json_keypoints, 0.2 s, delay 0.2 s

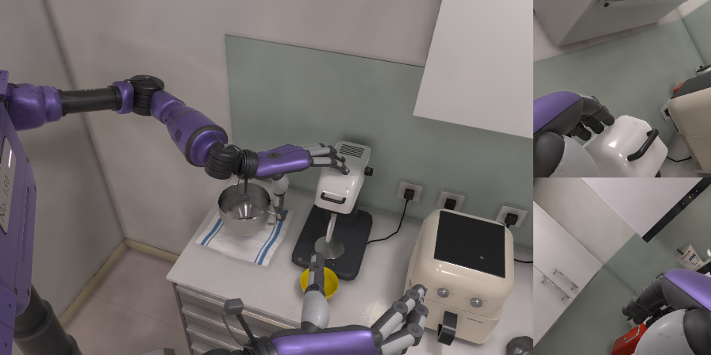R 790 -444 610, 70 70 -11, 71 -71 2, 168, tips 26 -18 216, 37 182 218, 7 183 219, -22 184 213, -49 181 180. L 917 58 337, 49 -12 -86, -87 -8 -49, 168, tips 26 42 201, 37 -208 201, 7 -209 201, -22 -208 195, -49 -202 164. Camera 449 -864 1334, 24 71 -67, 95 -32 -1
{"right": {"points": [705.1, -528.2, 622.7, 723.2, -377.6, 608.3, 856.0, -510.5, 611.5], "thumb": [26.2, -18.5, 216.2], "index": [36.9, 182.4, 218.3], "middle": [6.9, 183.1, 219.3], "ring": [-21.9, 183.8, 212.8], "little": [-49.1, 180.7, 180.0]}, "left": {"points": [858.1, 73.1, 440.5, 835.8, 50.6, 291.3, 999.2, 66.1, 383.0], "thumb": [26.0, 42.4, 201.5], "index": [37.0, -207.8, 200.5], "middle": [7.0, -209.2, 201.4], "ring": [-22.4, -207.7, 195.2], "little": [-48.6, -202.5, 163.8]}}

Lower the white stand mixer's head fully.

{"right": {"points": [705.0, -528.1, 622.6, 723.1, -377.5, 608.3, 856.0, -510.4, 611.7]}, "left": {"points": [843.4, 51.9, 406.7, 820.7, 46.9, 256.1, 984.3, 50.6, 348.6], "thumb": [26.3, 43.9, 200.7], "index": [36.9, -205.3, 201.3], "middle": [7.0, -204.5, 202.5], "ring": [-22.4, -207.6, 195.2], "little": [-48.9, -204.4, 162.5]}}
